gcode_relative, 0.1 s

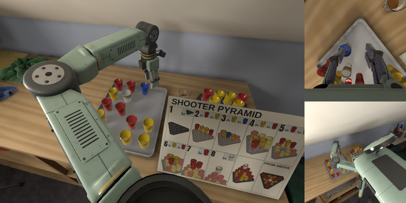R 785 141 119, 9 -4 -99, -70 -71 -4, 57. Base. Head 12 48. Camera 233 17 585, 66 14 -74, 21 -98 0

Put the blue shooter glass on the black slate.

G91 G1 X-0.2 Y8.1 Z-0.8
